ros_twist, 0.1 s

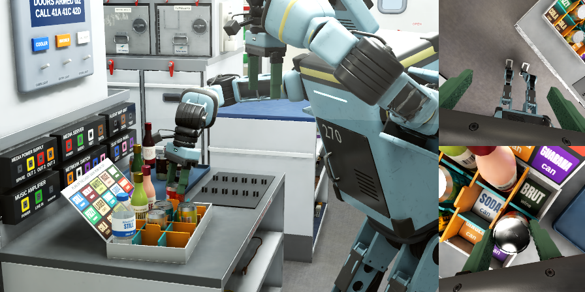R 497 -245 97, 25 7 -97, 27 -96 0, 51. L 401 163 435, 0 0 -100, 0 -100 0, 110. Base. Camera 916 1370 639, -31 -92 -25, -95 32 0

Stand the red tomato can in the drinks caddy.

right_twist: {linear: {x: -0.006, y: -0.002, z: -0.032}, angular: {x: 0.00, y: 0.00, z: 0.00}}
right_gripper: {position: 0.046}
left_twist: {linear: {x: 0.000, y: 0.000, z: 0.000}, angular: {x: 0.00, y: 0.00, z: 0.00}}
left_gripper: {position: 0.110}
cmd_vel: {linear: {x: 0.000, y: 0.000}, angular: {z: 0.00}}
